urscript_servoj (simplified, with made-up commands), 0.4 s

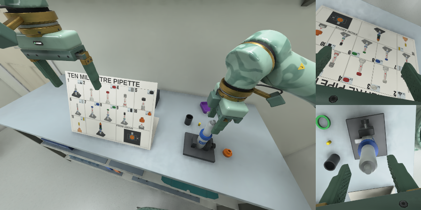R joints 98 41 -70 122 -134 136 126, 415 -155 195, 0 0 -100, -100 8 0, 58. L joints 157 53 -119 113 164 -116 91, 413 261 320, 0 0 -100, 1 100 0, 110. Torso joints 248. Base. Camera 186 8 485, 71 7 -70, 10 -99 0
right: servoj([1.7056, 0.7079, -1.2144, 2.1311, -2.3325, 2.3677, 2.1993])
right: rq_move(121)
left: servoj([2.7479, 0.9249, -2.0833, 1.9765, 2.8592, -2.0225, 1.5933])
left: rq_move(0)
set_torso([0.248])
set_base([0.000, 0.000, 0.0000])

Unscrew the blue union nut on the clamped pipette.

right: servoj([1.5639, 0.7268, -1.2576, 2.1692, -2.4187, 2.2584, 2.2540])
